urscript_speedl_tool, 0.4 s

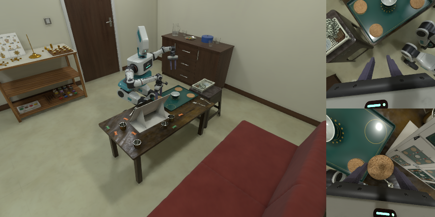R -28 1127 1740, -1 100 0, -40 -1 -92, 98. L 155 1027 2307, 8 97 -25, -95 0 -31, 45. Base. Camera 1245, 1 59 81, 100 -2 0

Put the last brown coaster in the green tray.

speedl(in_tool([0.221, -0.105, 0.053, -0.01, -0.01, -0.62]), a=5) # right
rq_move(80) # right
speedl(in_tool([0.000, 0.000, 0.000, 0.00, 0.00, 0.00]), a=5) # left
rq_move(166) # left
set_base([0.000, 0.000, 0.000])
